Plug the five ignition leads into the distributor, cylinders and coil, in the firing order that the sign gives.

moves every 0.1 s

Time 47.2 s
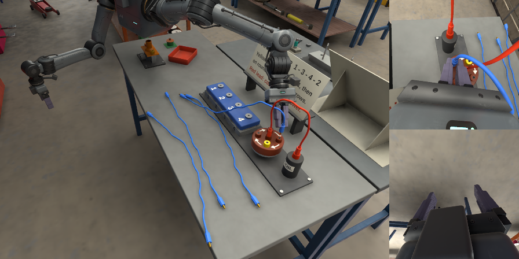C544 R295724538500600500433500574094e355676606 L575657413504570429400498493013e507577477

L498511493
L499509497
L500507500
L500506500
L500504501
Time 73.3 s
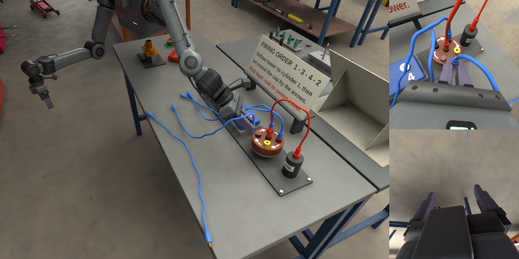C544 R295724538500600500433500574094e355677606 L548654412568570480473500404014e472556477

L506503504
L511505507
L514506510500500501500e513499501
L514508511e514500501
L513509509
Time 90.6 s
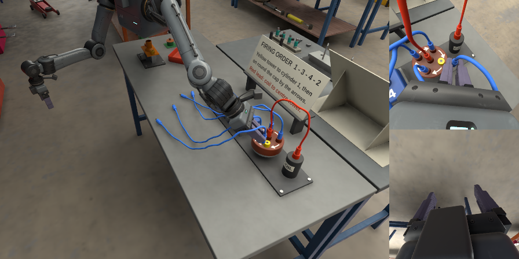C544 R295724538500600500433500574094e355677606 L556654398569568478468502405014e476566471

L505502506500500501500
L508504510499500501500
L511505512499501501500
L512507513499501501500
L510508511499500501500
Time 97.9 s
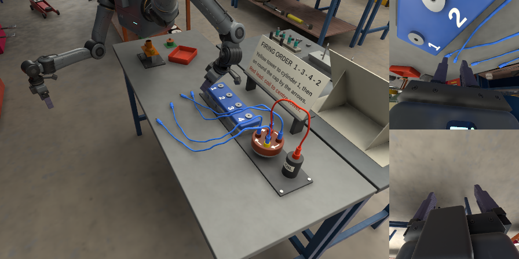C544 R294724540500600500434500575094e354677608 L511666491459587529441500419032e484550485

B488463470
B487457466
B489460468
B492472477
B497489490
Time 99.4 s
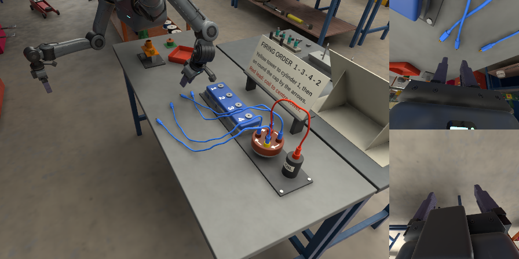C544 R279724576500600500443500582094e348677636 L489669503463586534433500426032e463552498

L498525499
L498529499500501500500
L498529500
L498523501
L499517500
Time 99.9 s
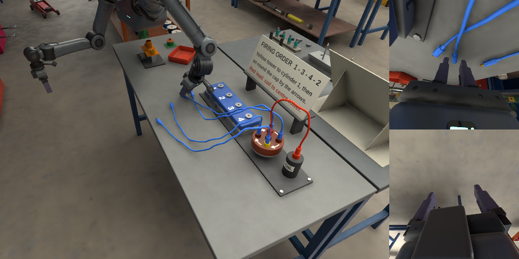C544 R279724576500600500443500582094e348677636 L488684503463586535431500427028e468561493

L500511499
L500506500
hold
hold
L500500500500500500473
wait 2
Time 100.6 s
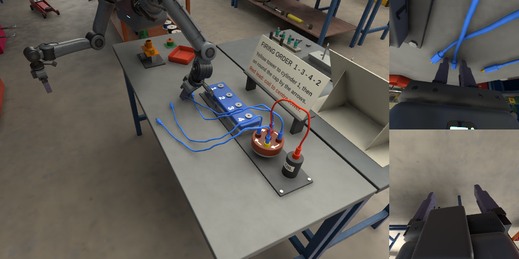C544 R279724576500600500443500582094e348677636 L488687503463586535431500427028e469563492

hold
hold
hold
hold
hold
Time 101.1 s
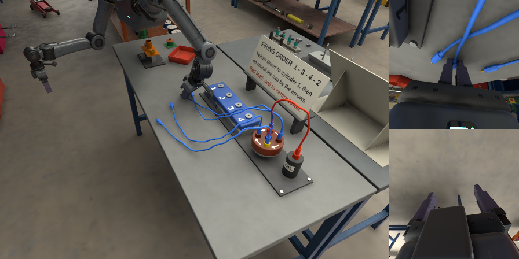C544 R279724576500600500443500582094e348677636 L488687503463586535431500427014e469563492

hold
hold
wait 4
L499495499499500499500
L500489499499500498500
L501482499498499497500
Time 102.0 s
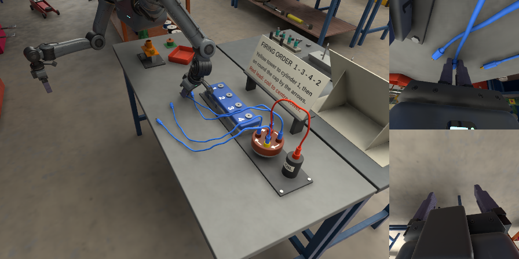C544 R279724576500600500443500582094e348677636 L488684503465588534432501427014e467561492

L501476499497499495500
L504472497496498492500
L507472495494497489500
L513476492491496484500
L518481489488495480500e461483515
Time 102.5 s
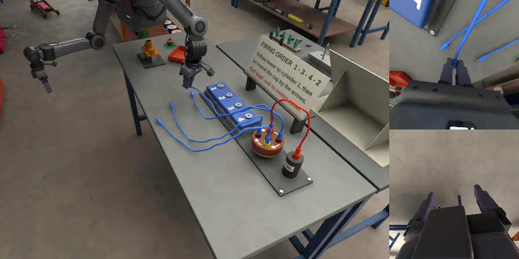C544 R279724576500600500443500582094e348677636 L492669499485597519437506423014e451549499

L522486486486495476500e459489514
L526489485485494474500
L527490484485493473500
L527489484484493472500
L527487484484493472500
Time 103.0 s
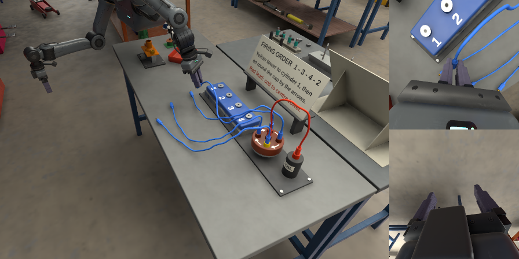C544 R279724576500600500443500582094e348677636 L507663491534594491452510413014e427549504

L527486484484494473500
L527487484485494474500e463532495
L527490485486494476500
L528494484488495479500
L529497483490496482500
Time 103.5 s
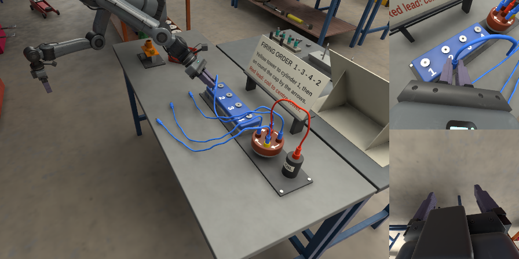C544 R279724576500600500443500582094e348677636 L522658482572565476465505407014e409568500

L527499485492496486500
L523501487493497489500
L516502490495498493500
L510502494497499496500
L505501498499500498500
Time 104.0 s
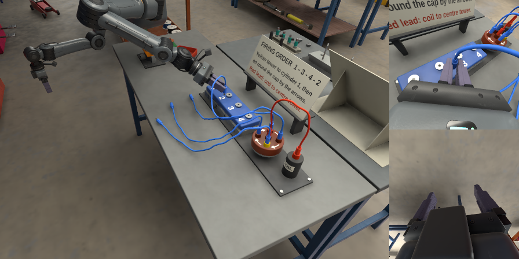C544 R279724576500600500443500582094e348677636 L532658476582550473469501405014e408585494

L501500499500500499500
hold
hold
hold
hold
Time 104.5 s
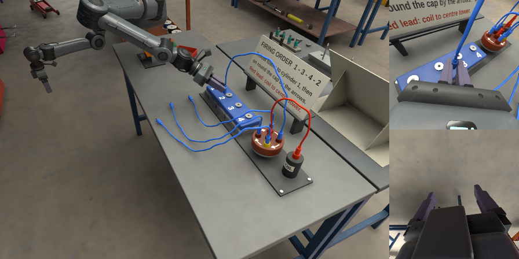C544 R279724576500600500443500582094e348677636 L532658476582550474469501405014e407586494

hold
hold
hold
hold
hold
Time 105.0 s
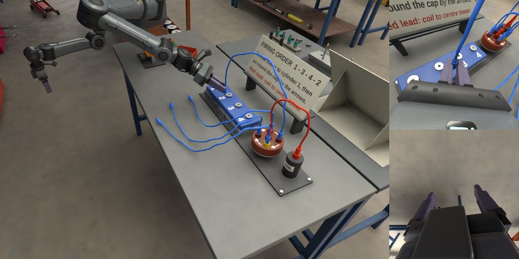C544 R279724576500600500443500582094e348677636 L532658476582550474469501405014e408586494

hold
hold
hold
hold
hold
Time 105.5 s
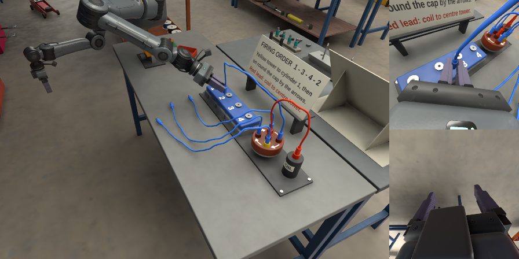C544 R279724576500600500443500582094e348677636 L532658476582550474469501405014e408586494

L502501503
L505502506
L508504511500500499500
L510506514e510509493
L511508514500500499500e510510492
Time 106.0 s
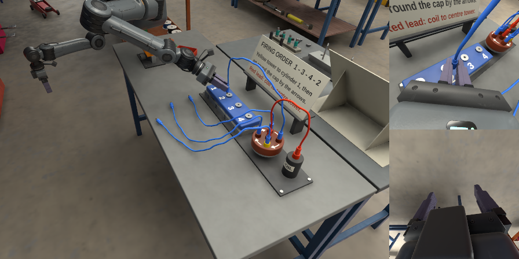C544 R279724576500600500443500582094e348677636 L536660481583549474469501405014e410589491

L510509513500500499500e510511492
L507508509
L503508505
L501508502
L500507501
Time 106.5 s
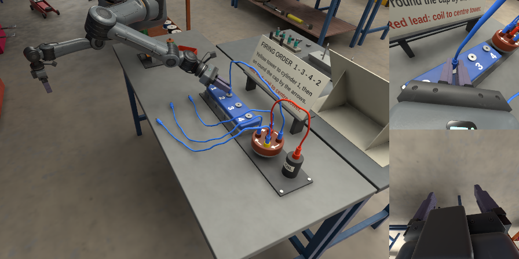C544 R279724576500600500443500582094e348676636 L538665485584548474469502405014e414594488

L499505500
L499505500500500501500
hold
hold
L499508501500500502500
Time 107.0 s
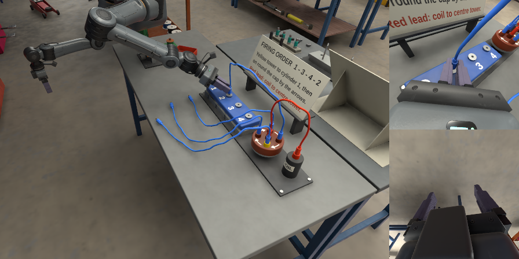C544 R280724576500600500443500582094e348676636 L538665485584548473469501405014e414595488

L498511501501500503500
L497512502
L497515502501500504500
hold
hold
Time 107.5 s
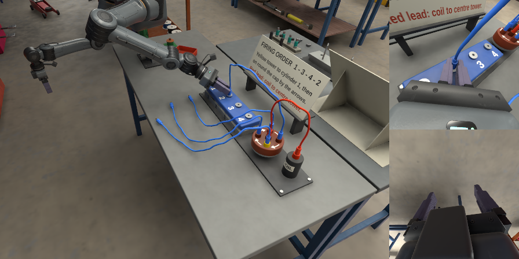C544 R280724576500600500443500582094e348676636 L538667485583548473469501405014e414596488

hold
hold
L498505501501500502500
L500501501500500500510
L500500500500500500509
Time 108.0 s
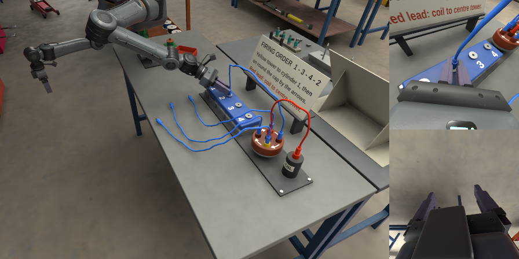C544 R279724576500600500443500582094e348676636 L538667485584548473468501405013e414597488

hold
hold
L500500500
hold
hold
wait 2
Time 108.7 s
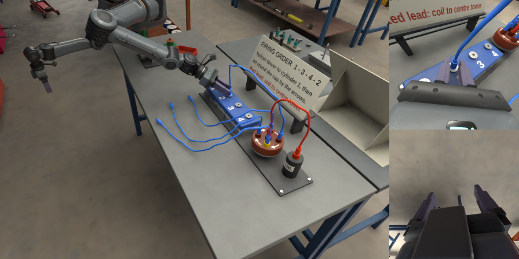C544 R279724576500600500443500582094e348676636 L538667485583548473469501405022e414597488

L497498501
L493494502
L487490504501500501500
L482487506502501502510
L477487506505504505500
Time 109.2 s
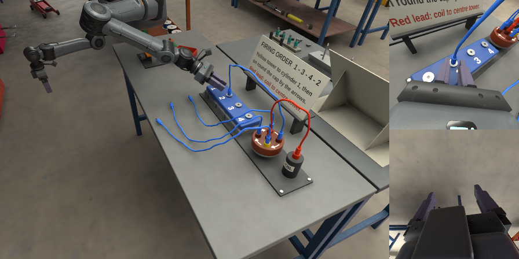C544 R279724576500600500443500582094e348676636 L531662487582551473467503406022e409591491

L475488506509506508500e497453515
L476492505514508514500
L476496505519511519500
L476498504522514521500
L476500505524515523500
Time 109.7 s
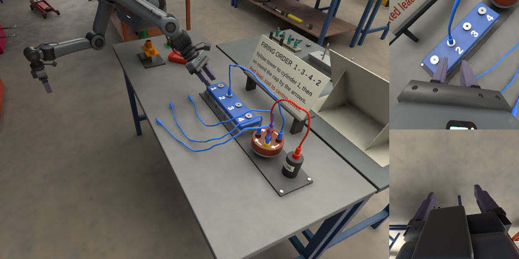C544 R280724576500600500443500582094e348677636 L517659490556581481445518418032e416560500

L476504506524516524500
L476508506524516524500e534478503
L478511506524515524500
L479514507524515524500
L479516508524515523500
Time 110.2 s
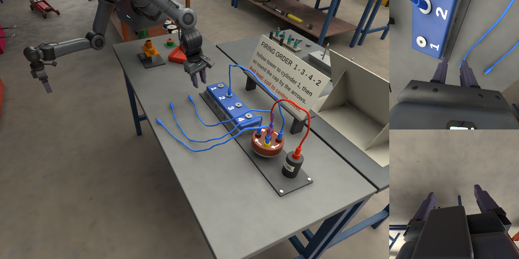C544 R279724576500600500443500582094e348676636 L505665494512598514416517449032e434550500

L479515508524514523500
L482513507522513521500
L486510506518511517500
L490507505513508512500
L493505503508505508500
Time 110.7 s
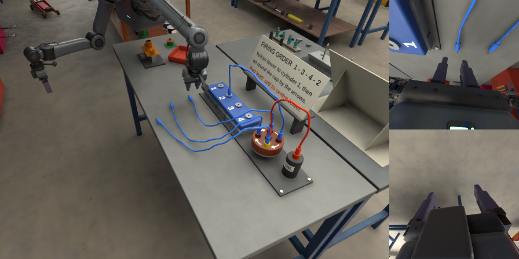C544 R279724576500600500443500582094e348676636 L497670497488588547404502472032e449558492

hold
L499501500501500501500
hold
hold
L500504501500499500495
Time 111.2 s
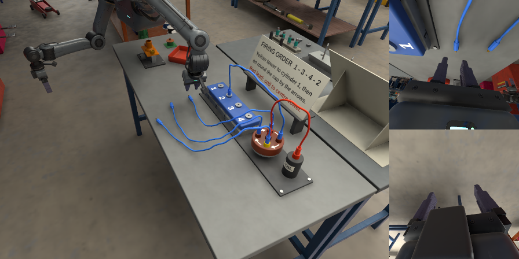C544 R279724576500600500443500582094e348676636 L496671497486586549404500472032e450559492

L500509501502497501500
L500516501503495502500
L500520500504494501500
L499523501504494501500
L499523501503495501500
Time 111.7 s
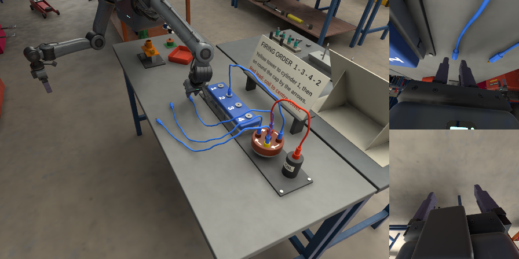C544 R279724576500600500443500582094e348676636 L496681498479582553407500463027e459565489

L500518500502497501500
L500513500
L500508500
L500505500
hold
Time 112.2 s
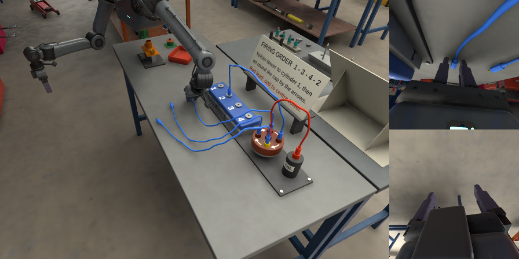C544 R279724576500600500443500582094e348676636 L496687498478582553408500462027e464570487

hold
L500500499500500500473
hold
L500500500
hold
hold
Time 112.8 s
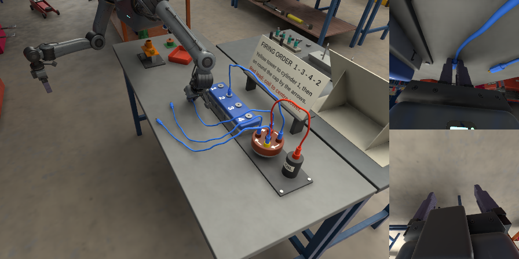C544 R279724576500600500443500582094e348676636 L496687498478582553408500462014e464570487

hold
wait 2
L500495500499499499500
L500489500498499498500
L500482499497499497500
L502475498495498496500
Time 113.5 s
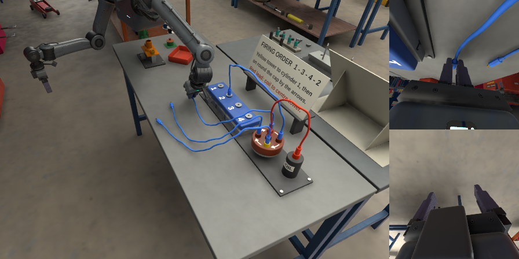C544 R279724576500600500443500582094e348676636 L496681497480585549408502460014e460566488

L505472493492497493500e483473514
L510472488489495490500e480473515
L517477481485493486500e479478514
L524483473482492483500
L530487467479492480500
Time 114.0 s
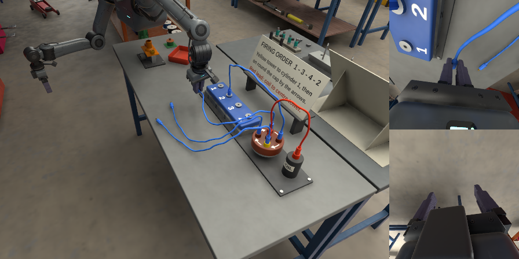C544 R279724576500600500443500582094e348677636 L505668487499597522416511447014e450553496

L533489464477491479500
L534490463476490478500
L535490462476490477500
L535489462476490477500
L534488463476490478500e485511495
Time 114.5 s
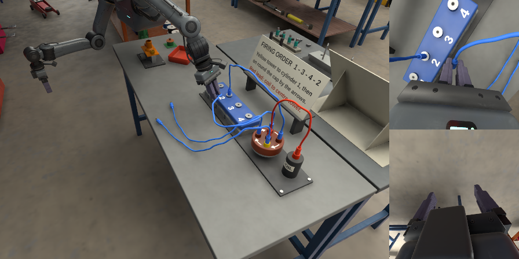C544 R279724576500600500443500582094e348677636 L524662466539590482434514426014e439554497

L533488464477491479500e488515492
L533489465479492479500e489522487
L531493467481492481500
L528498470483493484500
L524501475486495487500
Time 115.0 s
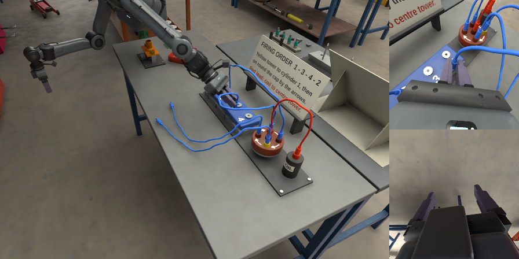C544 R279724576500600500443500582094e348676636 L541658448570560462449505414014e435566490

L520502480489496490500
L514503486492497494500
L509502491495498496500
L505501496
L501501499
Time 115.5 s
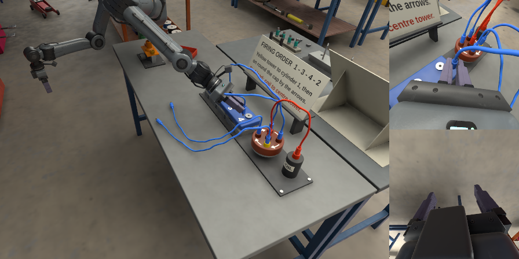C544 R279724576500600500443500582094e348676636 L547659442577549459453500412014e437575485

hold
hold
hold
hold
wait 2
L503501502
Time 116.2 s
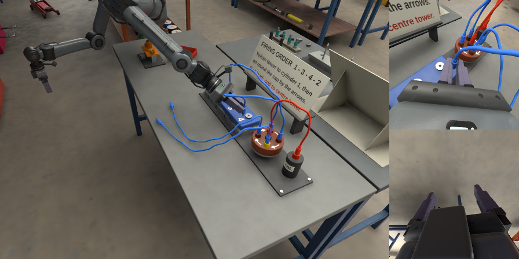C544 R279724576500600500443500582094e348676636 L547659442577549459453500412014e437575485

L506503505
L510504508
L513506511
L513508512
L511509510
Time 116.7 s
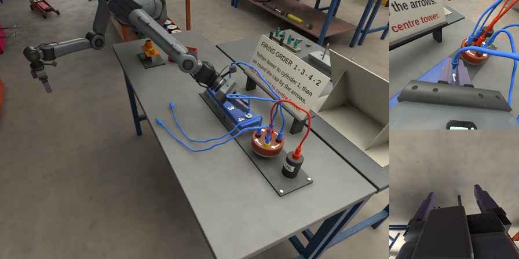C544 R279724576500600500443500582094e348676636 L552661447577549459453500412014e441577484

L507509507
L503508503
L501507501e505502499
L500506500e505502499
L500505500e503500500
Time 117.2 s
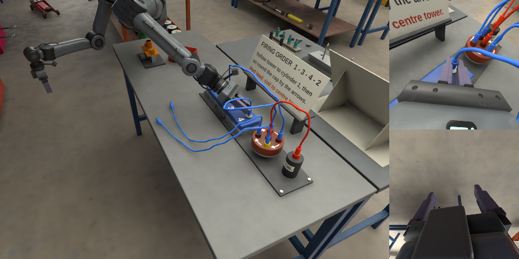C544 R279724576500600500443500582094e348676636 L554665449577549459453500412014e444579483

L499505500501499501500e502501500
hold
L499503500500500501500
hold
hold
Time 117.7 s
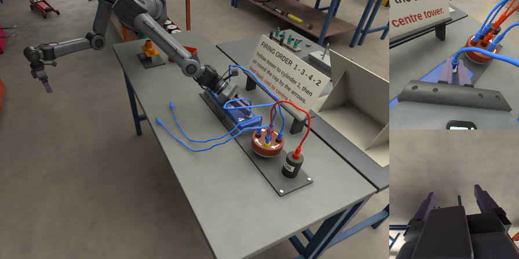C544 R280724576500600500443500582094e348677636 L554666449577549460453500412014e444580483

L499504501
L499507501501500502500
L498510502
L497513503501500503500
L496514504
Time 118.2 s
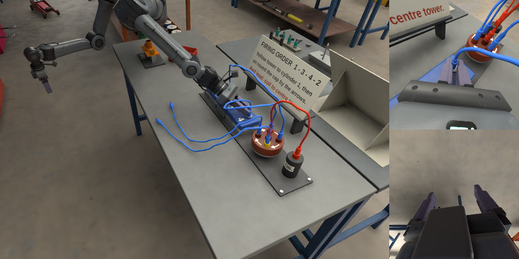C544 R280724576500600500443500582094e348677636 L554667449577549459453500412014e445580483

L496512504
L496512504502499504500
hold
hold
L498507502501500502500
L499502501500500500510
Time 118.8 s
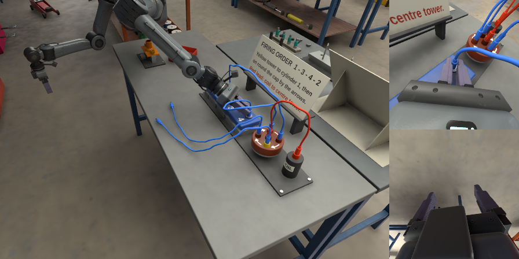C544 R280724576500600500443500582094e348677636 L554667449577549459453500412014e445580483

L500501500500500500508
hold
hold
L500500500
hold
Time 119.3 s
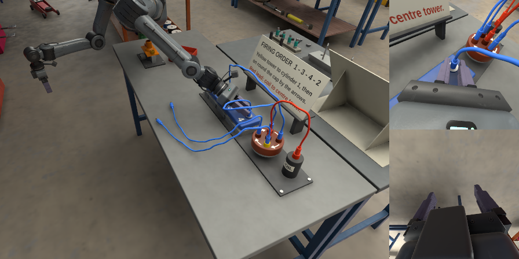C544 R279724576500600500443500582094e348677636 L554668449577549459453500412022e445581483

hold
hold
L497497502
L493494504
L487490506
